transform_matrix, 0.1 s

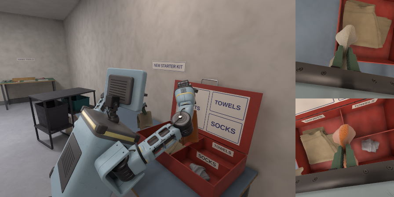R 638 -135 1203, 37 -1 -93, 1 -100 1, 8. L 497 219 1112, 41 -1 -91, -5 -100 -1, 11. Base. Camera -168 -769 1561, 56 79 -26, 82 -57 1
right matrix: 0.928 0.009 0.373 0.638 0.012 -1.000 -0.008 -0.135 0.373 0.012 -0.928 1.203; gripper: 0.008
left matrix: 0.909 -0.050 0.413 0.497 -0.050 -0.999 -0.010 0.219 0.413 -0.012 -0.911 1.112; gripper: 0.011
base: 0.000 0.000 0.000

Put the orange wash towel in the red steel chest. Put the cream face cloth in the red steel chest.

right matrix: 0.928 0.008 0.374 0.638 0.012 -1.000 -0.009 -0.135 0.374 0.013 -0.928 1.203; gripper: 0.004
left matrix: 0.909 -0.050 0.413 0.497 -0.051 -0.999 -0.010 0.219 0.413 -0.012 -0.911 1.112; gripper: 0.007
base: 0.002 -0.016 0.000
